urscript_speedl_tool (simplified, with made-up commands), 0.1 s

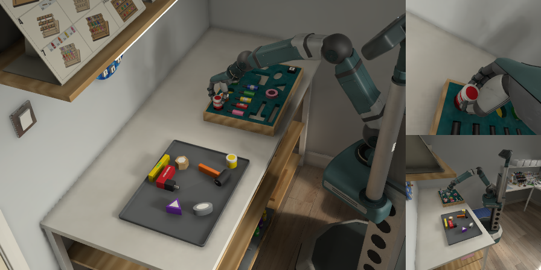R -11 1246 1634, -11 99 -12, -72 0 69, 33, tips 16 22 124, 21 71 125, 4 70 125. Base. Camera 1338, -4 66 75, 100 6 0

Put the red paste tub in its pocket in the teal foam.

speedl(in_tool([0.000, 0.000, 0.000, 0.00, 0.00, 0.00]), a=5)
rq_move(206)
set_thumb([0.000, 0.000, 0.000])
set_index([0.000, 0.000, 0.000])
set_middle([0.000, 0.000, 0.000])
set_base([0.000, 0.000, 0.00])
